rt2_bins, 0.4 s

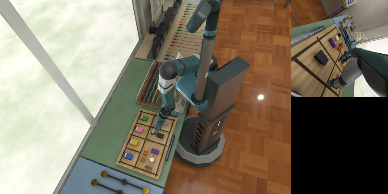R 63 442 878, 37 21 -91, -50 87 0, 70, tips 15 5 125, 21 89 125, 4 92 125. Base. Camera -509 713 2203, 53 -23 -82, -55 -83 -12

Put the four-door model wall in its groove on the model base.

0 219 128 143 125 140 62 158 128 138 128 128 115 128 128 116 128 128 128 128
